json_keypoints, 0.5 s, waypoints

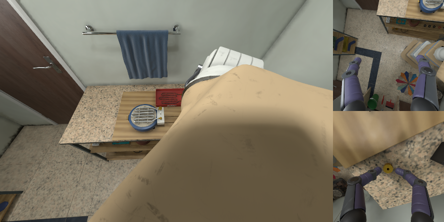R 28 -550 30, 0 0 -100, 5 -100 0, 31, tips 0 -24 145, 0 23 145. L 300 276 591, 38 -20 -90, -71 -69 -15, 126, tips 0 75 146, 0 -74 147. Base. Head -63 55. Camera 69 -64 787, 25 -51 -82, -89 -46 1
{"right": {"points": [27.6, -550.0, 149.6, 26.4, -524.3, 29.7, 29.0, -575.1, 29.6], "thumb": [0.0, -24.1, 145.0], "index": [0.0, 23.4, 145.5]}, "left": {"points": [254.0, 299.4, 699.3, 248.2, 225.5, 579.9, 351.8, 326.2, 602.0], "thumb": [0.0, 74.6, 146.0], "index": [0.0, -74.1, 146.5]}, "base": [0.0, 0.0, 0.000], "head": [-1.098, 0.962]}

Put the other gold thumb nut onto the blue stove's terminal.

{"right": {"points": [28.3, -549.4, 136.6, 25.6, -522.3, 16.5, 28.8, -577.0, 16.6], "thumb": [0.0, -26.1, 146.0], "index": [0.0, 25.5, 146.5]}, "left": {"points": [254.0, 299.3, 699.2, 248.1, 225.5, 579.8, 351.7, 326.2, 601.9]}, "head": [-1.096, 0.961]}
